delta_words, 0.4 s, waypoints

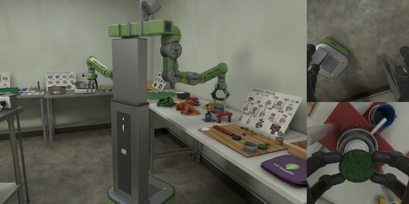R 536 368 1759, 0 100 -1, -88 0 47, 39, tips 19 -28 130, 18 27 130, -18 26 130, -18 -27 131. L -548 329 2009, 0 100 0, 8 0 100, 126, tips 18 74 147, 18 -74 147, -18 -74 147, -18 74 147. Base. Camera 530, 0 22 98, 100 -1 0

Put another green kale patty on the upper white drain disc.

R down 42 tipaway 0 close 15t500502499i500497499m500497499r500504498 L right 0 B500500500
